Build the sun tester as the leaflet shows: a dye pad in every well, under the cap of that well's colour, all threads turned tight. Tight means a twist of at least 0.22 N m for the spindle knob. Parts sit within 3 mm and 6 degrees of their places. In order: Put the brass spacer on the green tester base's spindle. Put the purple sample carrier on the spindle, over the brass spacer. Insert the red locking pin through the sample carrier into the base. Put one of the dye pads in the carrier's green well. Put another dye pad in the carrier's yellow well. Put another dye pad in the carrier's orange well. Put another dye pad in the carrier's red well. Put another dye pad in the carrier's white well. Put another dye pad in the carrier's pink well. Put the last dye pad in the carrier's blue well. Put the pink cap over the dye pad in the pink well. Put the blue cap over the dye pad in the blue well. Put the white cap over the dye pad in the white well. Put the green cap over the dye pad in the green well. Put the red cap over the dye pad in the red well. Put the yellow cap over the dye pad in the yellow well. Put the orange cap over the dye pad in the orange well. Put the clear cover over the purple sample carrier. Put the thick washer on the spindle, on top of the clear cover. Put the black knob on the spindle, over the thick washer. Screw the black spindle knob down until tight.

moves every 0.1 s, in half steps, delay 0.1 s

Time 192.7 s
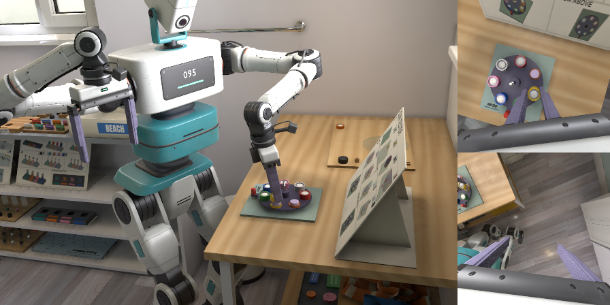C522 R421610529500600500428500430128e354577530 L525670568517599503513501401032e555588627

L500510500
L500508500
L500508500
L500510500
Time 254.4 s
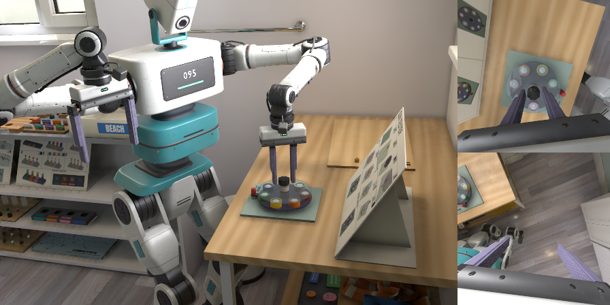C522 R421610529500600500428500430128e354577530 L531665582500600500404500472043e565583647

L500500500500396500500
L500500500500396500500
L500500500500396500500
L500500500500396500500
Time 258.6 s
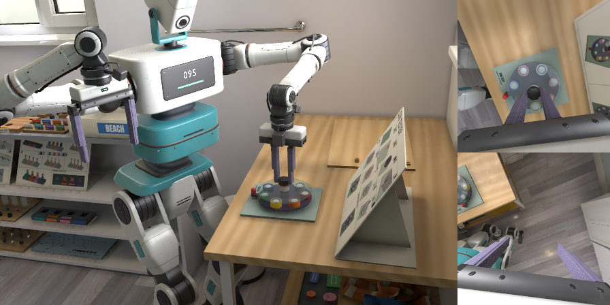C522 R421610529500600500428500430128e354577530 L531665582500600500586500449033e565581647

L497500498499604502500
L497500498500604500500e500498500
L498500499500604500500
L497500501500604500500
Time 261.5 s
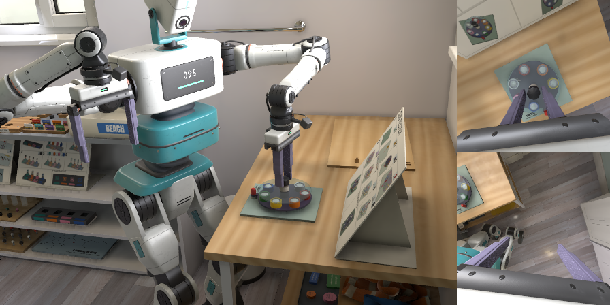C522 R421610529500600500428500430128e354577530 L531665582500600500453500412043e565583647

L500500500500396500500
L498498499500396500500
L499500497500396500500
L501500498500396500500e500494500
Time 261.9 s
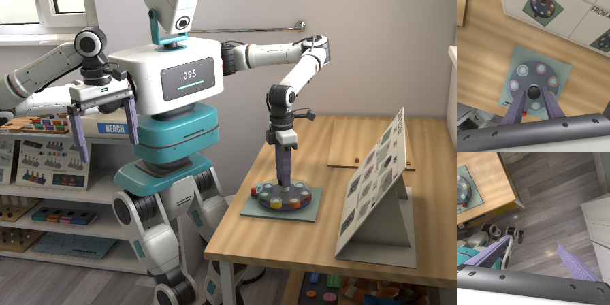C522 R421610529500600500428500430128e354577530 L531665582500600500540500409043e565582647

L500500500498396499500
L500500500498396499500
L502500501500396500500
L500500500500396500500e501492503
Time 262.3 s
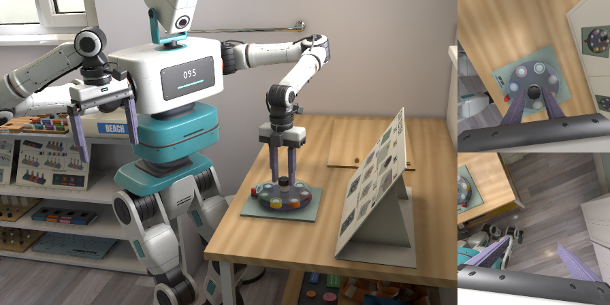C522 R421610529500600500428500430128e354576530 L531665582500600500594500466043e565581647

L500500500500396500500
L500500500500396500500
L500500500500396500500
L500500500500396500500e498492499
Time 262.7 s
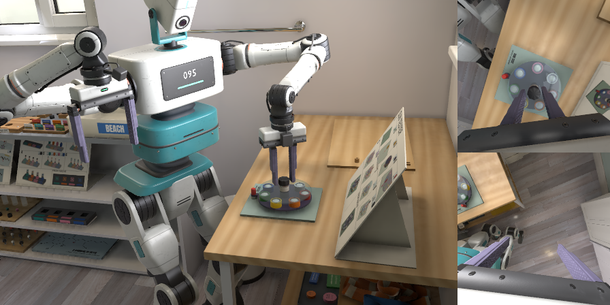C522 R421610529500600500428500430128e354577530 L531665582500600500594500535043e565581647

L500500500500396500500
L500500500500396500500
L500500500500398500500
L500500500500432500500
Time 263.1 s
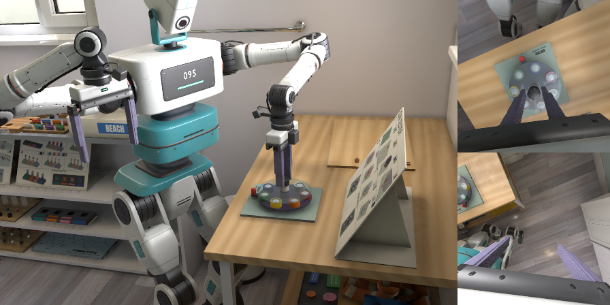C522 R421610529500600500428500430128e354577530 L531665582500600500531500595043e565580647

L500500500500474500500
hold
L500500500500500500480
hold
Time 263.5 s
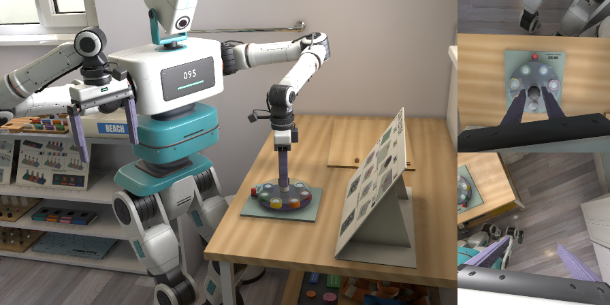C522 R421610529500600500428500430128e354577530 L531665582500600500510500599043e565580647

hold
hold
hold
hold
L500500500500504500500
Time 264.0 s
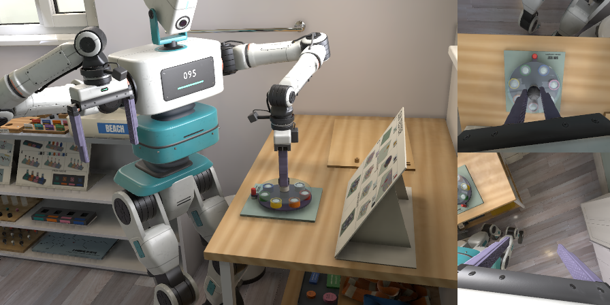C522 R421610529500600500428500430128e354577530 L531665582500600500510500599032e565580647

L500500500500536500500
L500500500500578500500
L498500499500600500500e500496500
L498500499500604500500
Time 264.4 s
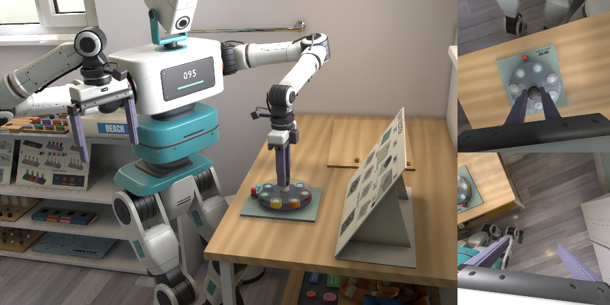C522 R421610529500600500428500430128e354577530 L531665582500600500557500582032e565580647

L498500499500604500500
L498500499500604500500
L498500499500604500500
L498500499500604500500
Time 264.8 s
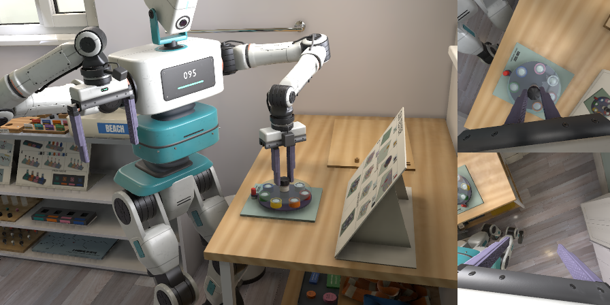C522 R421610529500600500428500430128e354577530 L531665582500600500596500526032e565581647

L498500499500606500500e500498500
L498500499500606500500
L498500499500604500500
L498500499500604500500
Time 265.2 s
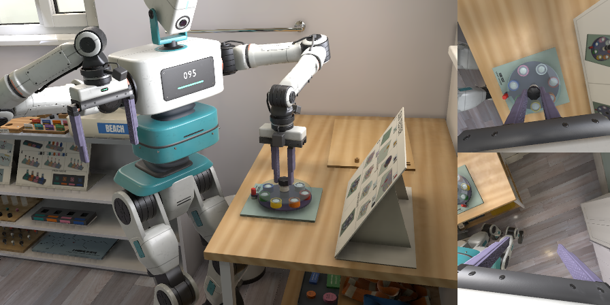C522 R421610529500600500428500430128e354577530 L531665582500600500580500440032e565581647

L498500499500604500500
L498500499500604500500e500498500
L498500499500604500500
L498500499500606500500
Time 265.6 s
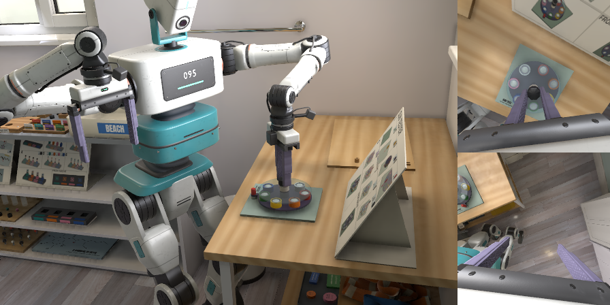C522 R421610529500600500428500430128e354577530 L531665582500600500513500401032e565582647

L498500499500606500500
L498500499500604500500
L497500501502604501500e499500497
L497500501502604501500
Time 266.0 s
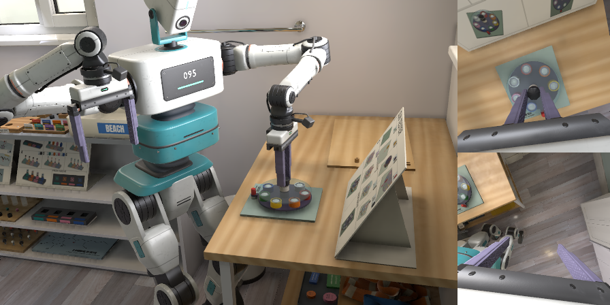C522 R421610529500600500428500430128e354577530 L531665582500600500445500416032e565583647

L497500501500604500500
L498500499500604500500
L498500499500606500500e500498500
L500500500500602500500
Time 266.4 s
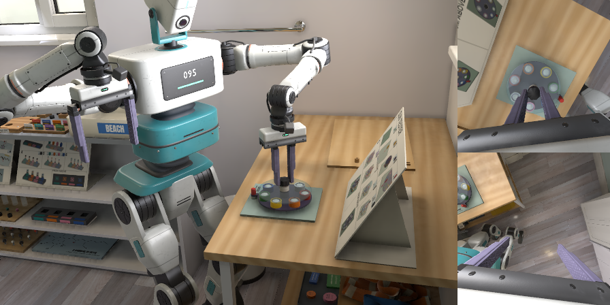C522 R421610529500600500428500430128e354577530 L531665582500600500400500492032e565583647

L500500500500568500500
L500500500500526500500
hold
hold
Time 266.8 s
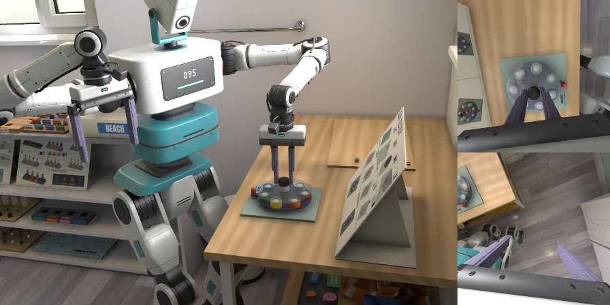C522 R421610529500600500428500430128e354577530 L531665582500600500402500522032e565583647

L500500500500500500510
hold
hold
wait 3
L500500500500484500500
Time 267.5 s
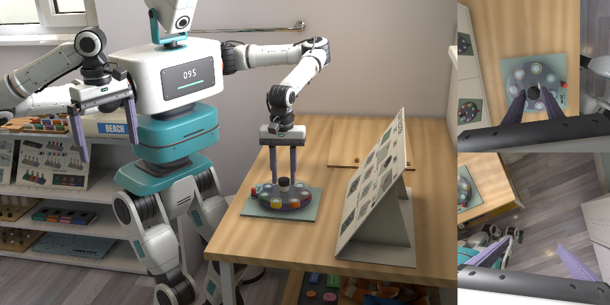C522 R421610529500600500428500430128e354577530 L531665582500600500402500522042e565583647

L500500500500444500500
L500500500500412500500
L500500500500400500500e498494496
L500500500500398500500
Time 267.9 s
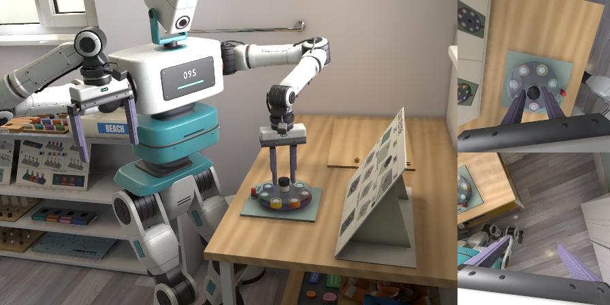C522 R421610529500600500428500430128e354577530 L531665582500600500401500484042e565584647

L500500500500398500500
L499500502500398500500
L500500500500400500500
L498500499500400500500e500494500
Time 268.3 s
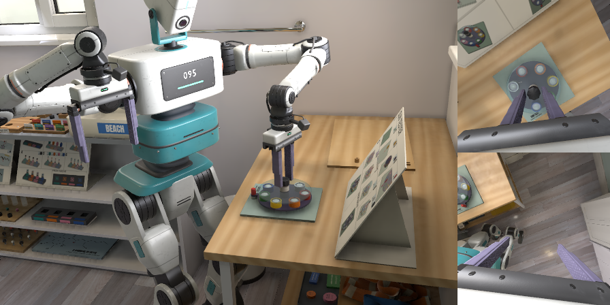C522 R421610529500600500428500430128e354577530 L531665582500600500442500419042e565583647

L498500499499398502500
L500500500499398502500
L500500500500400500500
L500500500500400500500e498490499
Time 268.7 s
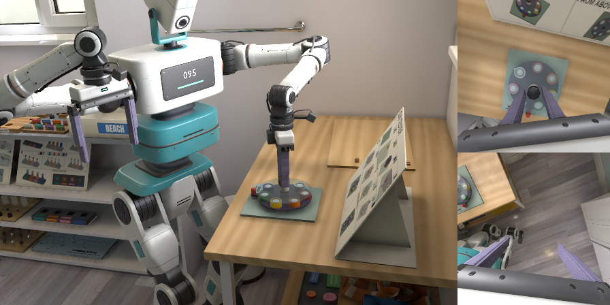C522 R421610529500600500428500430128e354577530 L531665582500600500525500403042e565582647

L500500500500398500500
L500498500500398500500
L500500500500398500500
L500500500500400500500
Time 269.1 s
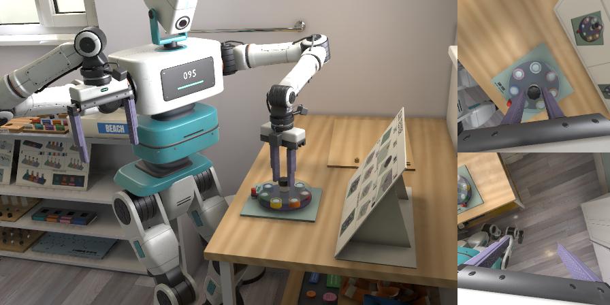C522 R421610529500600500428500430128e354577530 L531665582500600500586500449042e565581647

L500500500500400500500
L500500500500398500500
L500500500500398500500e498492496
L500500500500400500500
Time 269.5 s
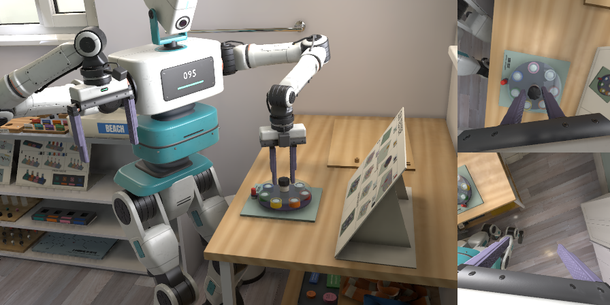C522 R421610529500600500428500430128e354577530 L531665582500600500599500515042e565581647

L500500500500400500500
L500502500500398500500
L500500500500398500500
L500500500500400500500e498492499
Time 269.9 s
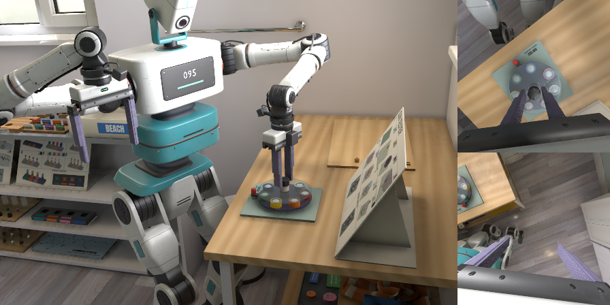C522 R421610529500600500428500430128e354577530 L531665582500600500551500586042e565580647

L500500500501400498500
L500498500501414498500
L500500500500454500500
hold
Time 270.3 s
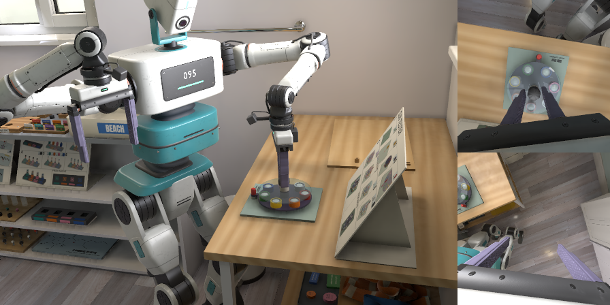C522 R421610529500600500428500430128e354577530 L531665582501600500487500599042e565579646

hold
L500500500500500500480
hold
hold
hold
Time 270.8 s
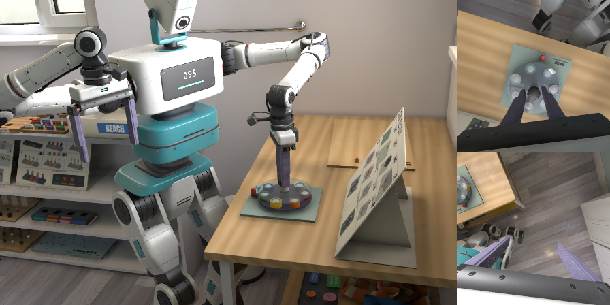C522 R421610529500600500428500430128e354577530 L531665582500600500485500599034e565579646

hold
hold
L500500500500518500500
L500500500500558500500
L500500500500592500500
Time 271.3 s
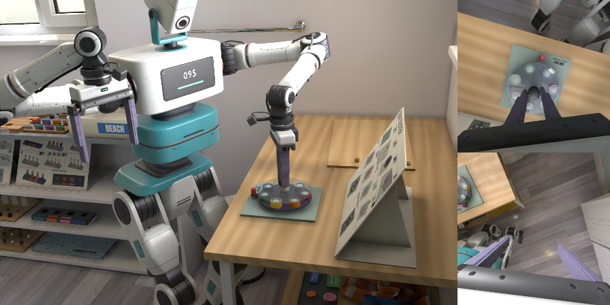C522 R421610529500600500428500430128e354577530 L531665582500600500491500600033e565579646

L500500500500602500500e500500500
L501500498500604500500
L501500498500604500500
L501500498500604500500
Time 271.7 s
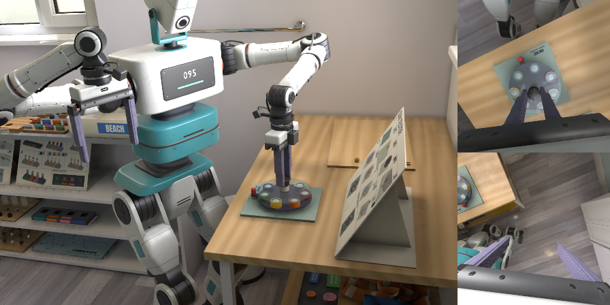C522 R421610529500600500428500430128e354577530 L531665582500600500561500579033e565580647

L499500497500606500500
L499500497500606500500e500496500
L499500497500604500500
L499500497500604500500
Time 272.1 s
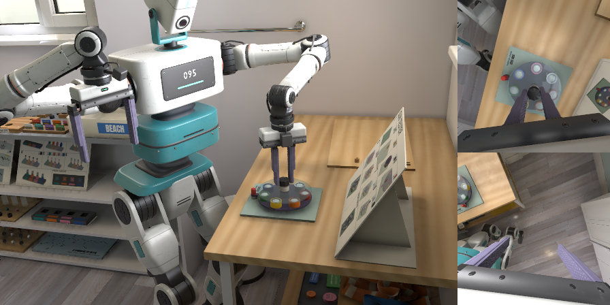C522 R421610529500600500428500430128e354577530 L531665582500600500599500511033e565581647

L499500497500604500500
L498500499500604500500
L497500498500606500500
L497500498500606500500e500496500
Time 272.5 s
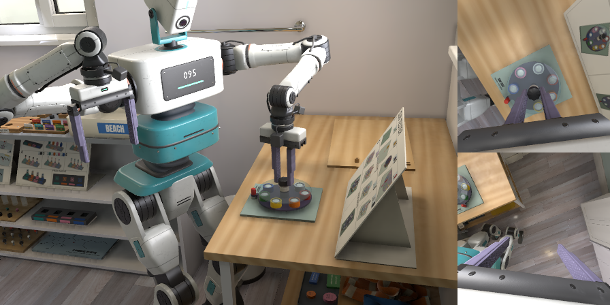C522 R421610529500600500428500430128e354577530 L531665582500600500570500429033e565582647

L497500498499604502500
L497500498500604500500
L496500500500604500500
L496500500502606501500
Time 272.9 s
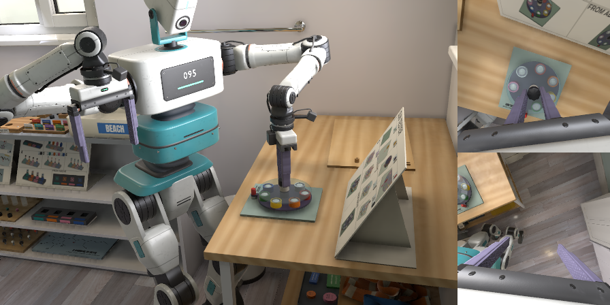C522 R421610529500600500428500430128e354577530 L531665582500600500507500400033e565582647

L497500501502606501500
L497500501502594501500e500496500
L497500501502570501500
L497500501502550501500
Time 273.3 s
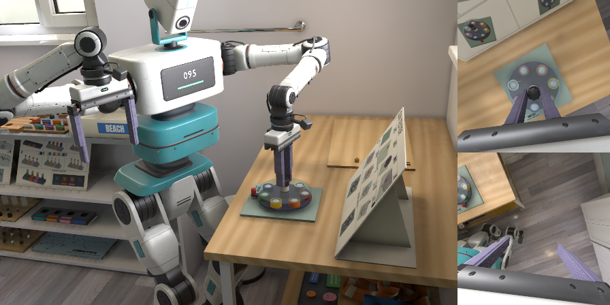C522 R421610529500600500428500430128e354577530 L531665582500600500431500428033e565582647

L497500501502542501500
L497500501500542500500
L497500501500544500500
L497500501500544500500
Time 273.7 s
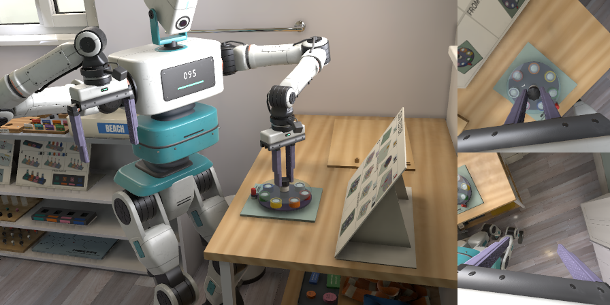C522 R421610529500600500428500430128e354577530 L531665581500600500413500450033e565583647

L499500502500542500500
L499500502500542500500
L499500502500544500500
L500500500500538500500
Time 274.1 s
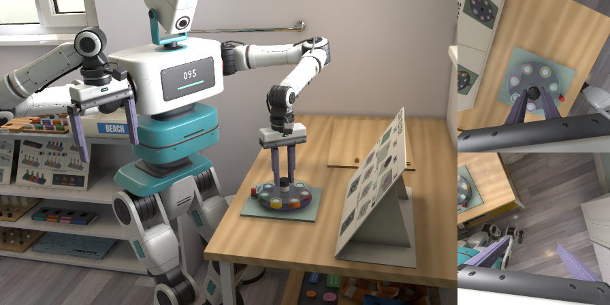C522 R421610529500600500428500430128e354577530 L531665582500600500402500480033e565583647

L498500499500520500500
hold
hold
L498500499500502500517
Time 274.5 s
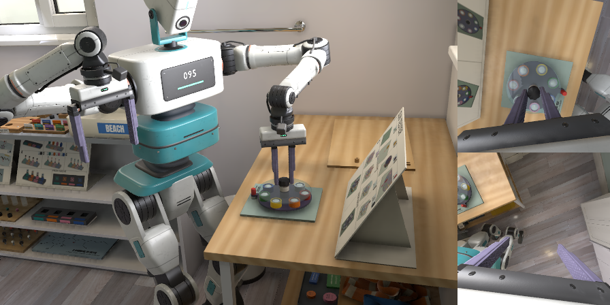C522 R421610529500600500428500430128e354577530 L531665582500600500400500496033e565584647

hold
hold
hold
L502500501
hold
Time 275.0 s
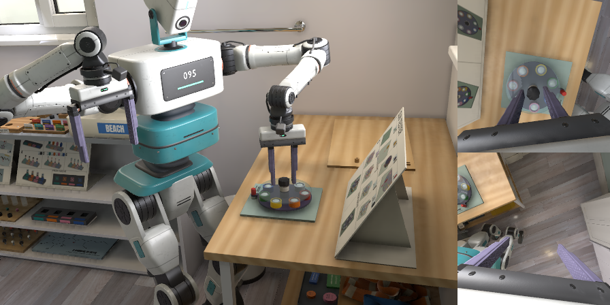C522 R421610529500600500428500430128e354577530 L531665582500600500400500497050e565584647

L500492500
L500476500
L502458501
L501440503e499464509
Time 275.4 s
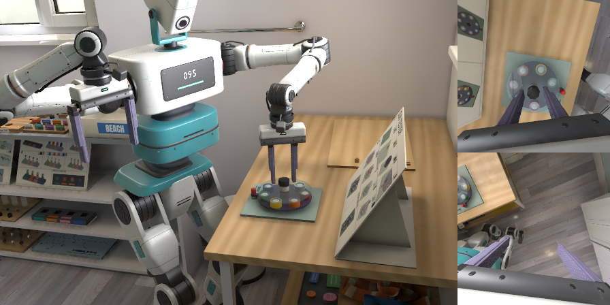C522 R421610529500600500428500430128e354577530 L531662582500600500400500497050e565581648

L503428514
L508424536
L512432555
L515454572
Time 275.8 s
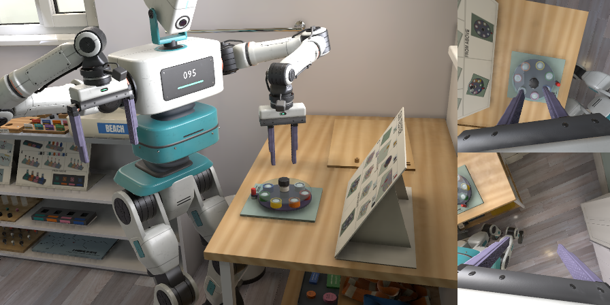C522 R421610529500600500428500430128e354577530 L532646587500600499400500497050e566573656

L516476575
L514488566
L512494551
L507498533
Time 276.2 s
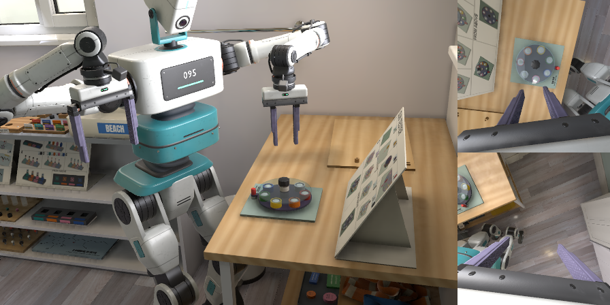C522 R421610529500600500428500430128e354577530 L535641601500600499400500497050e568573669

L504498519
hold
L501500503
hold
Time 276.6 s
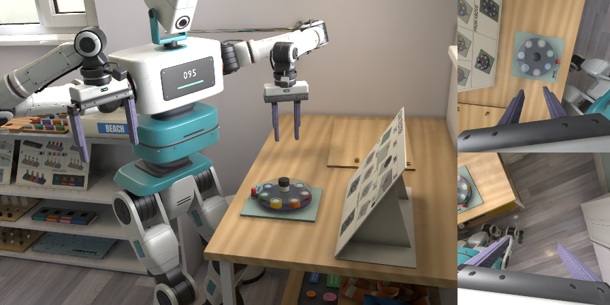C522 R421610529500600500428500430128e354577530 L536640606500600500400500497050e568574674

hold
hold
hold
hold
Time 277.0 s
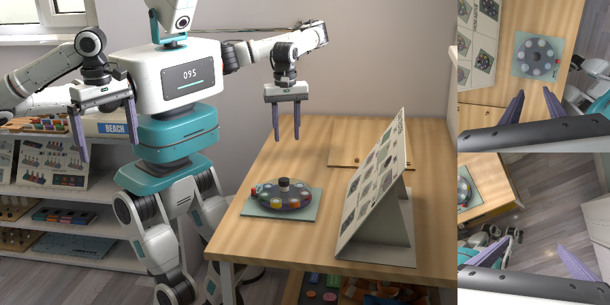C522 R421610529500600500428500430128e354577530 L536640606500600500400500497050e568574674

hold
hold
hold
hold
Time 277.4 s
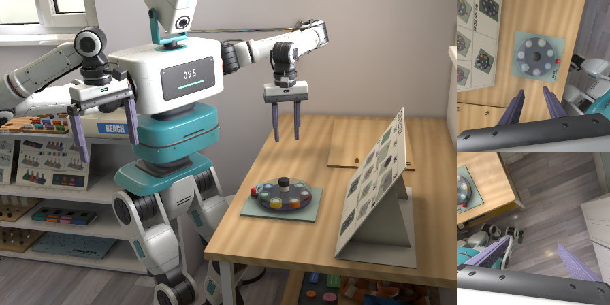C522 R421610529500600500428500430128e354577530 L536640606500600500400500497050e568574674

done
